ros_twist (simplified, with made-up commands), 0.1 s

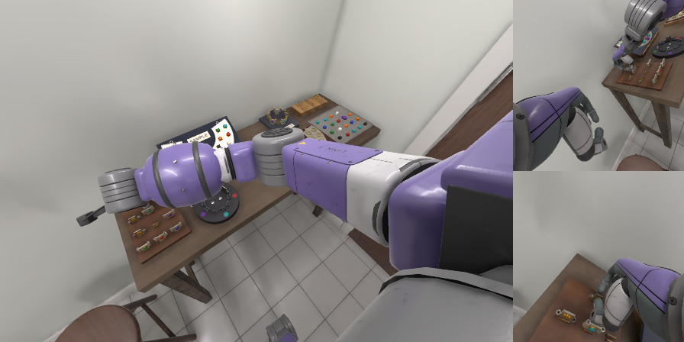R 560 61 19, 7 0 -100, 100 -2 7, 5, tips 17 33 106, 18 61 108, 6 44 74, -10 40 66. L 418 317 127, 0 0 -100, -90 43 0, 4, tips 18 -33 107, 18 -61 108, 6 -43 74, -10 -40 66. Base. Head -34 52. Camera 149 -42 507, 51 -34 -79, -56 -83 0

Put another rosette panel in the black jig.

right_twist: {linear: {x: 0.000, y: 0.000, z: 0.000}, angular: {x: 0.00, y: 0.00, z: 0.00}}
right_gripper: {position: 0.000}
right_thumb: {thumb_x: 0.000, thumb_y: 0.030, thumb_z: 0.000}
right_index: {index_x: 0.000, index_y: -0.020, index_z: 0.010}
right_middle: {middle_x: 0.000, middle_y: 0.000, middle_z: 0.000}
right_ring: {ring_x: 0.000, ring_y: 0.000, ring_z: 0.000}
left_twist: {linear: {x: 0.000, y: 0.000, z: 0.000}, angular: {x: 0.00, y: 0.00, z: 0.00}}
left_gripper: {position: 0.005}
left_thumb: {thumb_x: 0.000, thumb_y: 0.000, thumb_z: 0.000}
left_index: {index_x: 0.000, index_y: 0.000, index_z: 0.000}
left_middle: {middle_x: 0.000, middle_y: 0.000, middle_z: 0.000}
left_ring: {ring_x: 0.000, ring_y: 0.000, ring_z: 0.000}
cmd_vel: {linear: {x: 0.000, y: 0.000}, angular: {z: 0.00}}
head: {pan: 0.00, tilt: 0.00}
